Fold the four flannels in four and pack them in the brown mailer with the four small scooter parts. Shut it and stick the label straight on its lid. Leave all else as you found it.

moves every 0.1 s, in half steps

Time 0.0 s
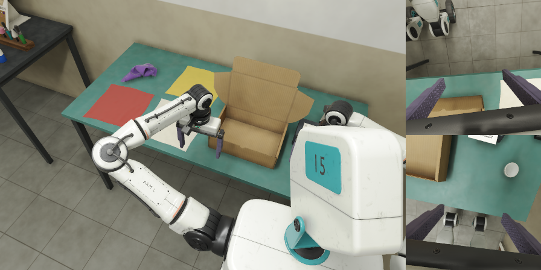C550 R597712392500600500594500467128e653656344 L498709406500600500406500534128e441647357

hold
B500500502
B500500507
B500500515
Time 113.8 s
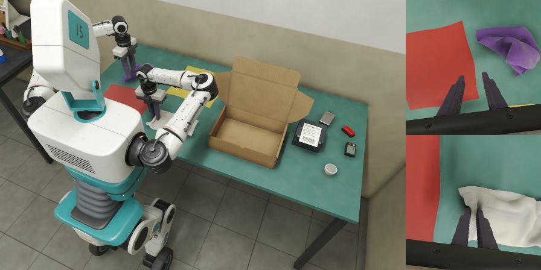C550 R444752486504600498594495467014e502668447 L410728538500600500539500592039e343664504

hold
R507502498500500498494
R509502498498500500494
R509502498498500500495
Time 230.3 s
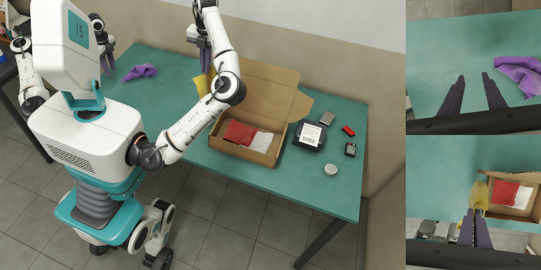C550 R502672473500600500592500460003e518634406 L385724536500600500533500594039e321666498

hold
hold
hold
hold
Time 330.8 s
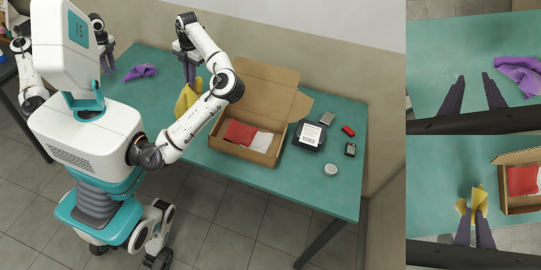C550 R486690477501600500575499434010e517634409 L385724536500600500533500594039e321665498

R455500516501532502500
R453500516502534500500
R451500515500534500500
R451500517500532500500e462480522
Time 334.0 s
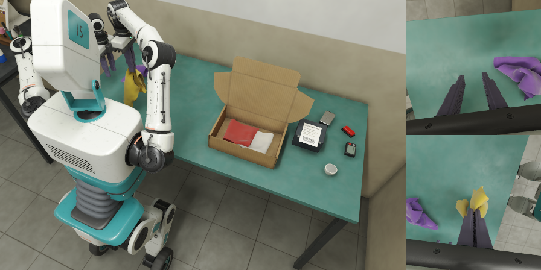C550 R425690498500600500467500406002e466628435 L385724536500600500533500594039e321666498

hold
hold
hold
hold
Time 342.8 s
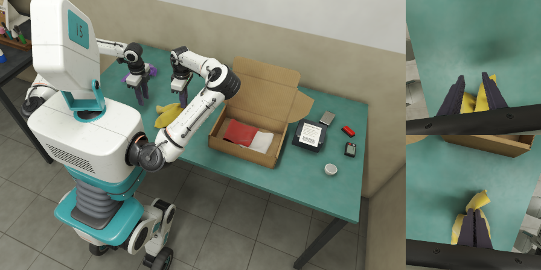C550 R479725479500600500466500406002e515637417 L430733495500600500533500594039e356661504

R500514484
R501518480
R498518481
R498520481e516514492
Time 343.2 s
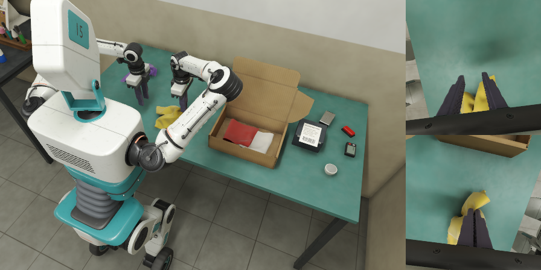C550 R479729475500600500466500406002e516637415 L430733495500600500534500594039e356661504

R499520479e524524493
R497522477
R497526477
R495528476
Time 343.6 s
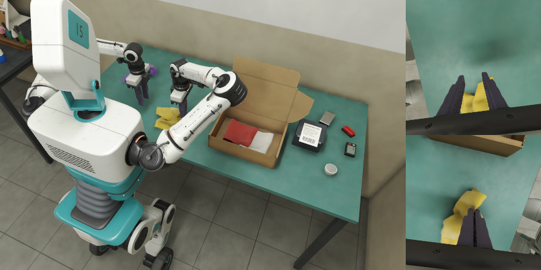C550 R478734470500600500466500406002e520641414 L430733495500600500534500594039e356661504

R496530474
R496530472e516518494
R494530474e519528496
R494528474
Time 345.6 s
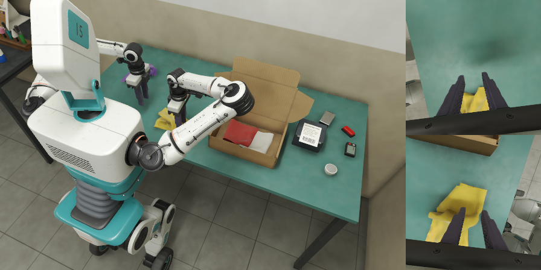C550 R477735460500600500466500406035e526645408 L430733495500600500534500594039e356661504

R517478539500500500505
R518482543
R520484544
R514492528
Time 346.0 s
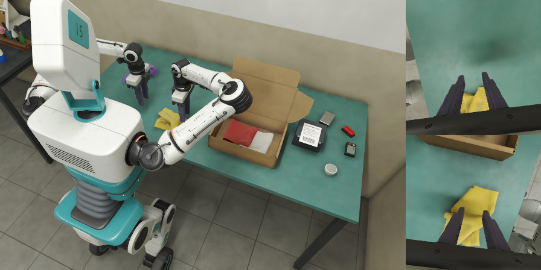C550 R481730469500600500466500406040e524645411 L430733495500600500534500594039e356661504

R504498509
hold
hold
hold
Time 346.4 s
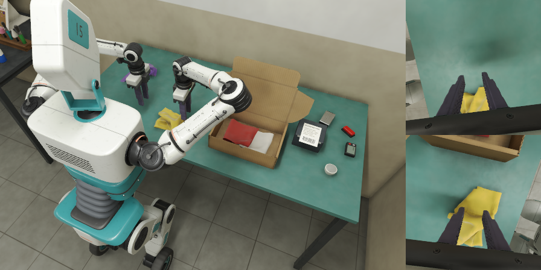C550 R481730470500600500466500406040e524645411 L430733495500600500534500594039e356661504

hold
R508498494 L515508506
R513494487 L531516509
R516494483 L536520511
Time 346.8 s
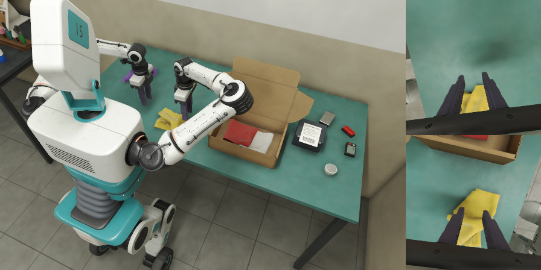C550 R483729469500600500466500406040e525645409 L434735496500600500533500594039e359662504

R516494483e508496477 L534520512
R516494485 L534520512
R516492485 L534520512
R516492485 L534520512
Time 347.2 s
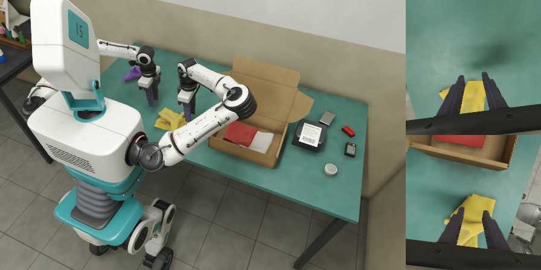C550 R487728465500600500466500406040e527645404 L442739499499600500533501594039e366665504

R516492485 L534520512
R516494483 L536520511
R516494485 L533518510
R510496492 L519510507
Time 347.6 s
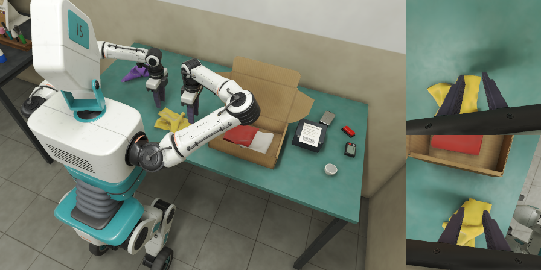C550 R490726462500600500466500406040e529646400 L449743501500600500533501594039e374668503

hold
L502500500
hold
L502502499500502500497
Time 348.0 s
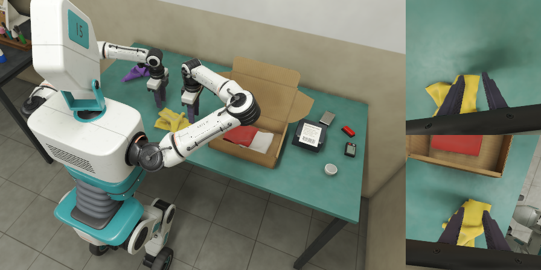C550 R490726462500600500466500406040e530646399 L449743502500600500534500594039e375669502

L508508492500510500497
L513514487500518500500
L516518485500522500500
L515518487500522500494e514504495
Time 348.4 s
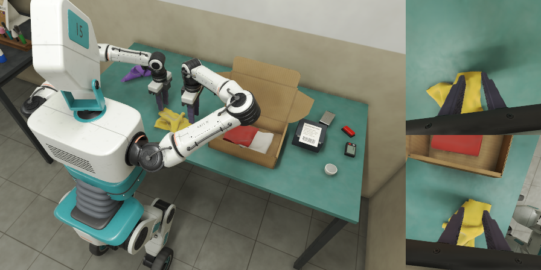C550 R490726462500600500466500406040e529646399 L452747499500600500546500589030e377670502

L511518488500522498500
L506518493500522500500
R500500500 L503520497500514500500
L502518500
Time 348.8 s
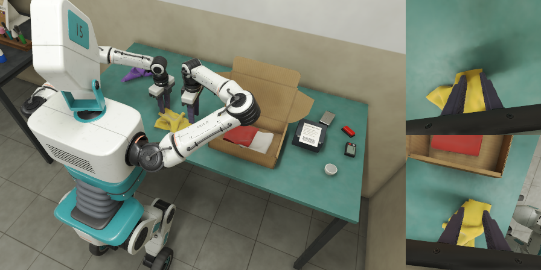C550 R490726462500600500466500406040e529647399 L454751498500600500557500582030e379672501

L500514500
L500512500
hold
hold
L500504500500500500493
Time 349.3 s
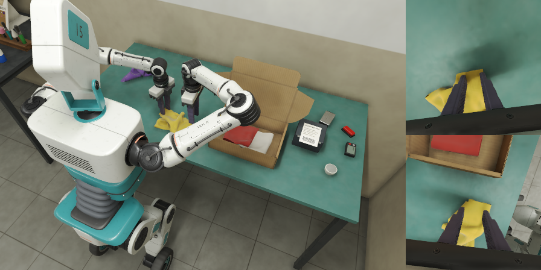C550 R490726462500600500466500406040e530647399 L454752498500600500557500582030e379673502

hold
hold
R500500500
L498504500500500500496
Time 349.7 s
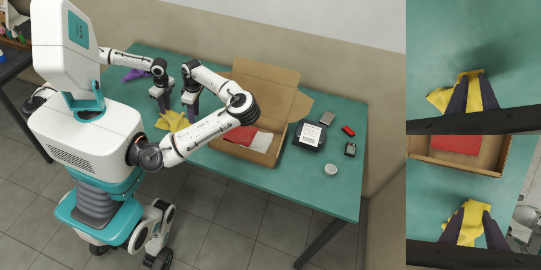C550 R490726462500600500466500406040e530647399 L454752498500600500557500582019e379673502

hold
hold
L500504502502500500495
hold
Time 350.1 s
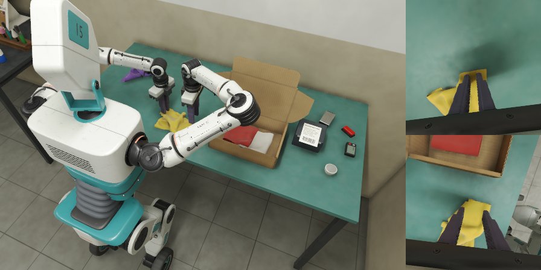C550 R490726462500600500466500406040e530647399 L454752498500600500557500582014e379673502

hold
L500504500500498500495
hold
hold
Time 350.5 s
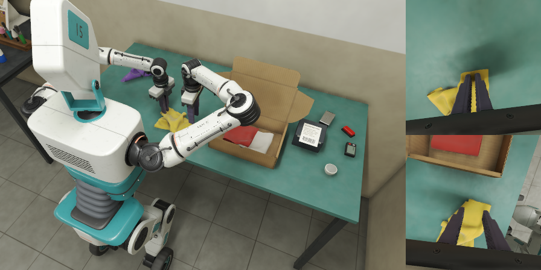C550 R490726462500600500466500406040e529647399 L454752497500600500556500583009e379673502

L500504502500500500497
hold
L500504502500500500506
hold
hold
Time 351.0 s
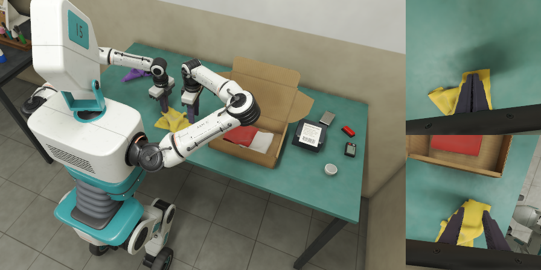C550 R490726462500600500466500406040e530647399 L454752498501600500557500582001e379673502

hold
L498504500501500502495
hold
hold
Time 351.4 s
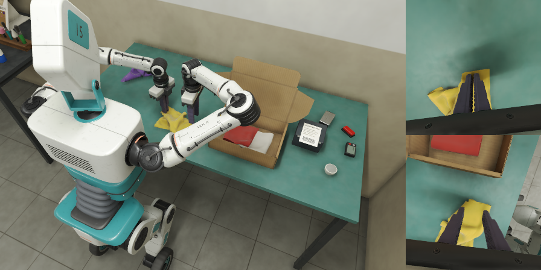C550 R490726462500600500466500406040e530647399 L454752498500600500557500582005e379673502

hold
hold
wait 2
L500492500500512500510
L501480502500524500508
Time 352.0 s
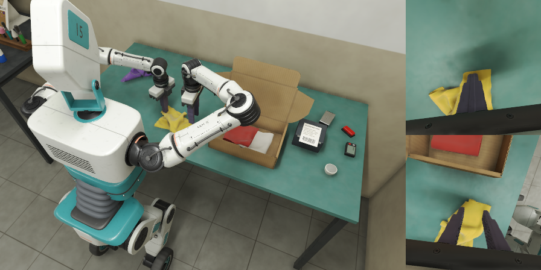C550 R490726462500600500466500406040e529647399 L454752498500600500560500580000e379673502

L503476503500530500500
L503482503500530500509
L505490503500534500500
L505496503500536500505e507496498
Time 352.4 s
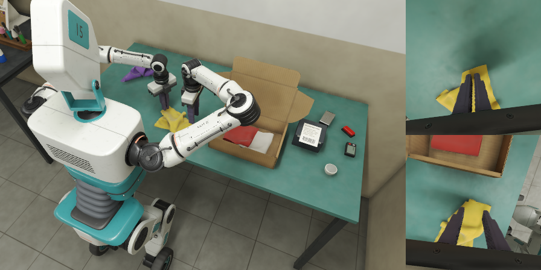C550 R490726462500600500466500406040e529647399 L454748498500600500577500564006e380672501

L505500503500536500500
L505500503500538500503
L505500503500538500500
L505500505500538500500
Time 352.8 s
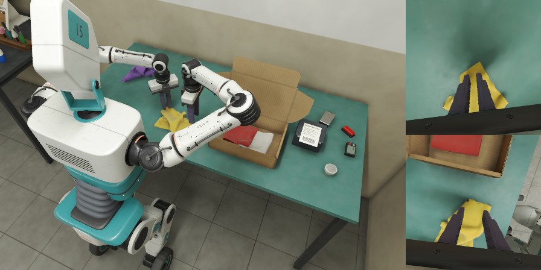C550 R490726462500600500466500406040e530646399 L456748499500600500592500539014e381673501

L505500505500538500500
L507500504500538500505
L507498504500536500500e505498497
L507498506500536500500e505498497
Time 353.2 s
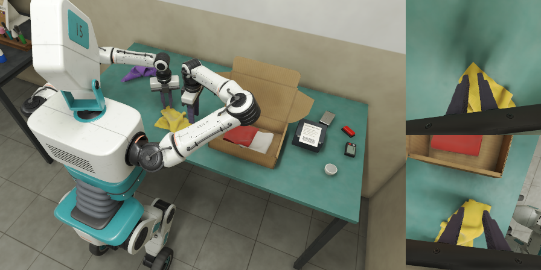C550 R490726462500600500466500406040e530646399 L457748500500600500599500512019e382674501

L507500506500538498500e504502499
L505500503500538500505e502504499
L505500505500538500500
L505500503500538500503
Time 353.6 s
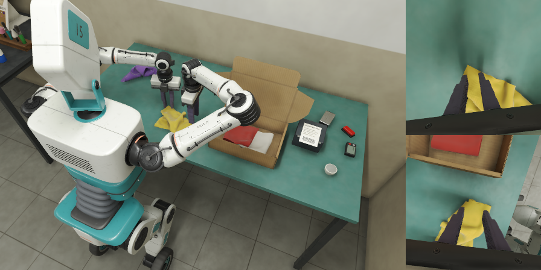C550 R490726462500600500466500406040e530647399 L458747501500600500599500483024e383674500

L505500503500538500500
L505500503500536500500
L503500503500536500500
L502500500500538500505e502496499
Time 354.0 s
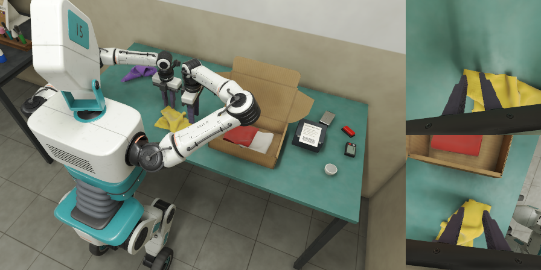C550 R490726462500600500466500406040e529647399 L459747502500600500590500456027e384676500

L502500500500538498500
L502500500500534498500
L500506502500522500500
L500512500
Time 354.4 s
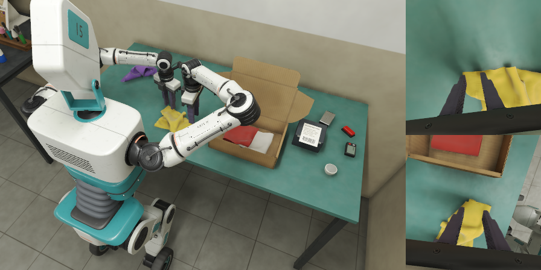C550 R490726462500600500466500406040e530646399 L459748502500600500577500436032e384676500

L500518500
L500520500
L500518500
L500514500
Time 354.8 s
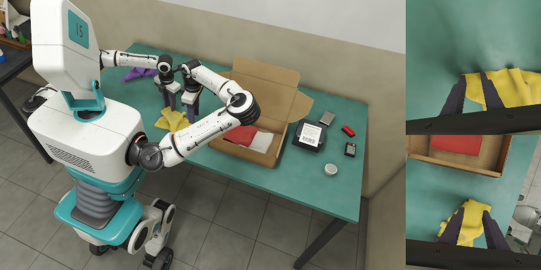C550 R490726462500600500466500406040e530646399 L459752502500600500577500436032e384678500

L500508500
hold
L500502500500500500492
hold
hold
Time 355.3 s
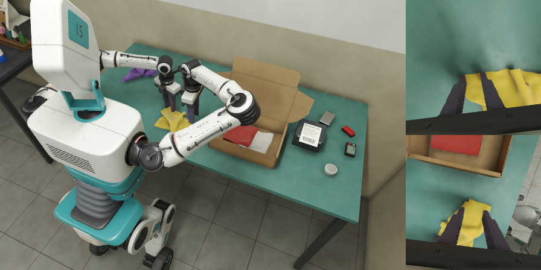C550 R490726462500600500466500406040e530646399 L459752502500600500577500436027e384678500

L500502500500500500490
L500502500500500500496
L500502500500500500504
hold
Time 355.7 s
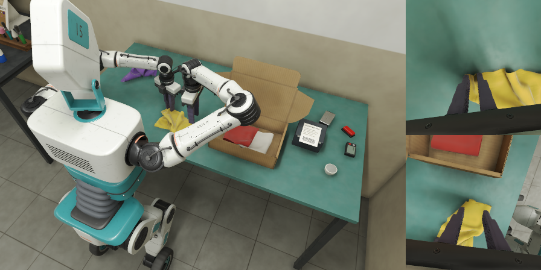C550 R490726462500600500466500406040e530646399 L459752502500600500576500436017e384678500

hold
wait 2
L500502500500500500493
hold
hold
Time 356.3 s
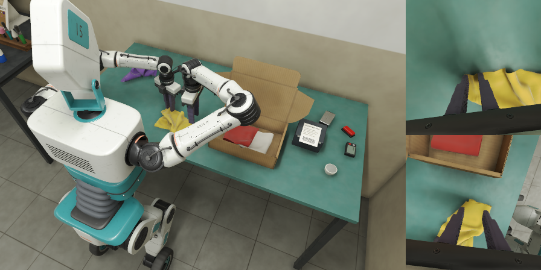C550 R490726462500600500466500406040e530646399 L460752502500600500576500436021e384678500

L498502500500500500504
hold
hold
L500502502500500502496
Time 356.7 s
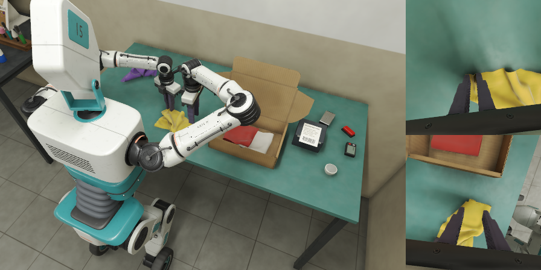C550 R490726462500600500466500406040e530646399 L459752502501600500576500436014e384678500

hold
L500502500500500500495
L500502500500500500504
L500502500500498500510
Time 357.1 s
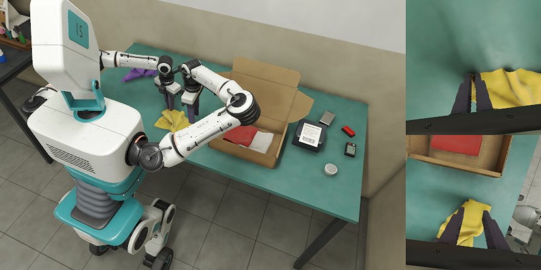C550 R490726462500600500466500406040e530646399 L459752502500600500576500435009e385678500

hold
L500502500500500500500
L500502500500500500490
L500502500500500500490
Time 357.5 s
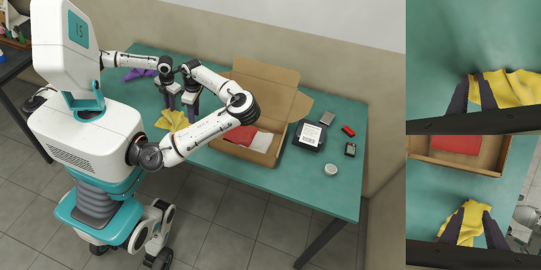C550 R490726462500600500466500406040e530646399 L459752502500600500577500436020e385678500

L500502500500500500490
hold
L500502500500500500496
hold
hold
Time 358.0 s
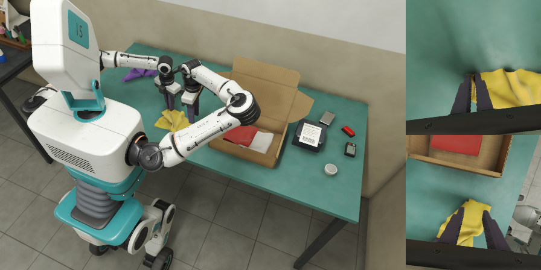C550 R490726462500600500466500406040e530646399 L460752502500600500577500436010e385678500

hold
hold
L498502501500500500504
hold
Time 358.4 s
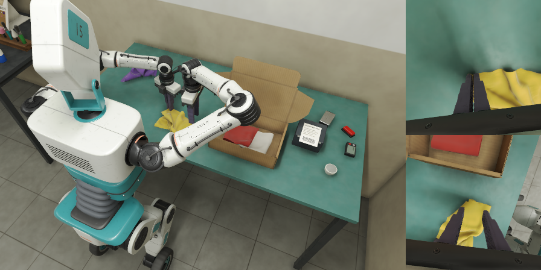C550 R490726462500600500466500406040e530646399 L459752502500600500577500436004e385678500

L500502502500500500495
L500502500
hold
hold
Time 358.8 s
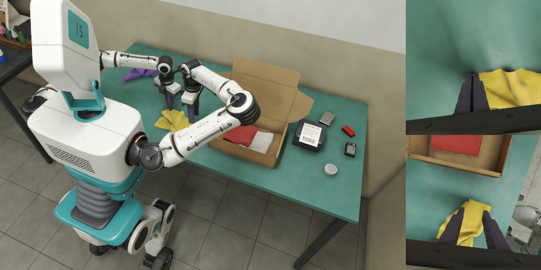C550 R490726462500600500466500406040e530646399 L459752502500600500577500436003e384678500

hold
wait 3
L494484501500496500500
L489466502500494500500
L489456502500492500500e489468502
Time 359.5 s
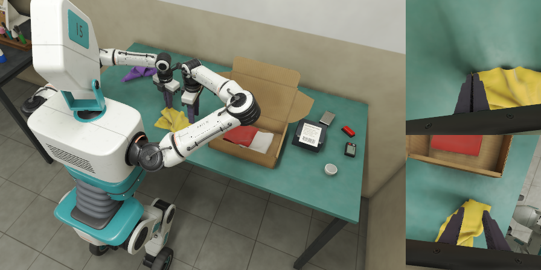C550 R490726462500600500466500406040e530646399 L458748502500600500579500438003e383677501

L488454499500492500500
L488452499500492500500
L488450499500490502500
L488450499500482502500
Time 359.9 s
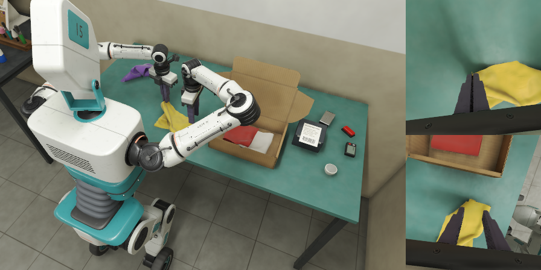C550 R490726462500600500466500406040e530646399 L455737502500600500583500444003e381670501

L488450499500476500500
L487448501500474500500
L488446499498472500500
L488444499498472500500e489466495
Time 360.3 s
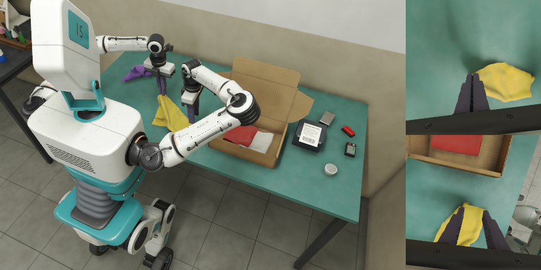C550 R490726462500600500466500406040e530646399 L453725502501600500593499463003e378665501

L486446499500472502500
L486444499500472502500
L488444497500474500500
L488442497500474500500
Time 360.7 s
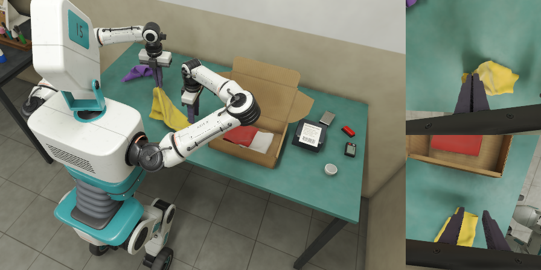C550 R490726462500600500466500406040e530647399 L450713501500600500598500482003e376658499

L486440499500472500500
L486438497500472500500e493464488
L488438497500472500500e494460484
L486438497500472502500
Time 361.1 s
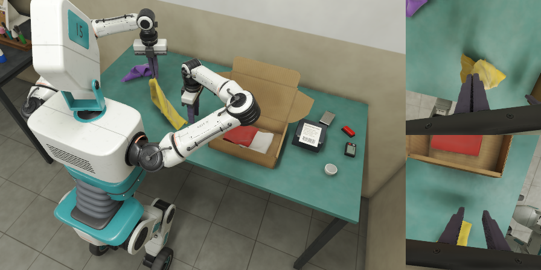C550 R490726462500600500466500406040e530646399 L447700501500600500600500504003e374650497

L486436497500474502500
L486436497500474500500
L486434497500472500500e495458476
L486432497500472500500e495448468
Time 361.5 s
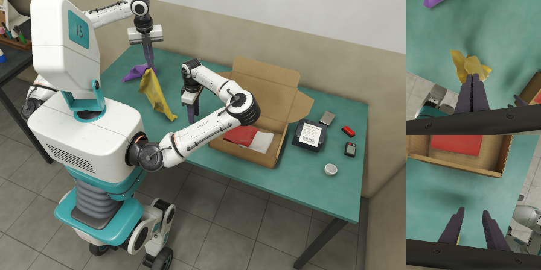C550 R490726462500600500466500406040e530647399 L444685500500600500597500524003e373643493

L487430495500472500500e499454469
L487430495500472500500e500454465
L486434497500476500500e503458464
L492458498500486500500
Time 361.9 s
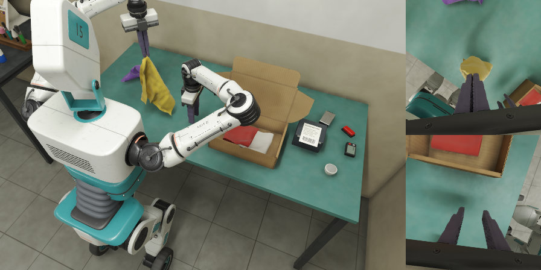C550 R490726462500600500466500406040e529647399 L441671499500600500591500542003e373633485

L498486500500494500500
hold
hold
hold
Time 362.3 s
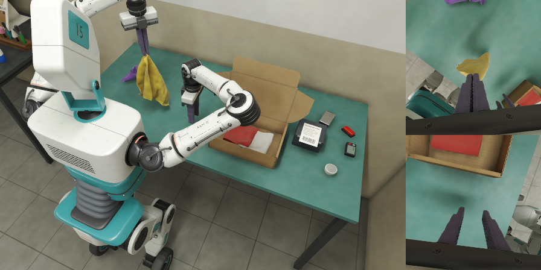C550 R490726462500600500466500406040e529647399 L441670499500600500590500543003e373632484

hold
hold
hold
hold
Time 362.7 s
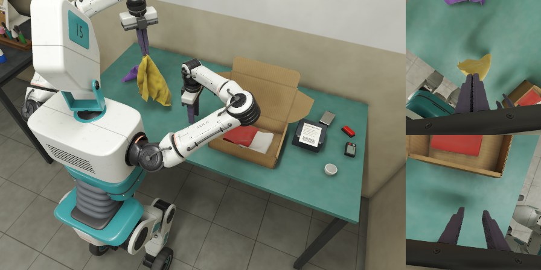C550 R490726462500600500466500406040e529647399 L441670499500600500590500543003e373632484

hold
hold
hold
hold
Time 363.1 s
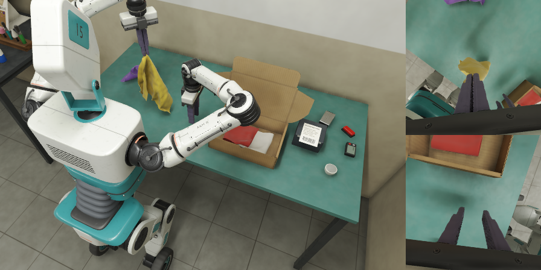C550 R490726462500600500466500406040e530647399 L441670499500600500590500543003e373632484

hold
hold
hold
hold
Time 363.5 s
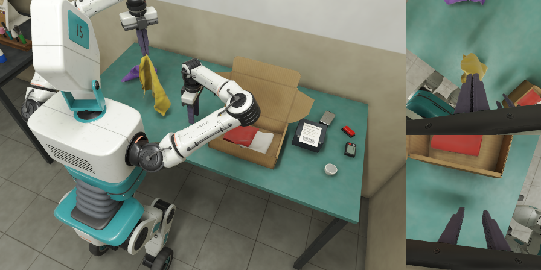C550 R490726462500600500466500406040e530647399 L441670499500600500590500543003e373632484

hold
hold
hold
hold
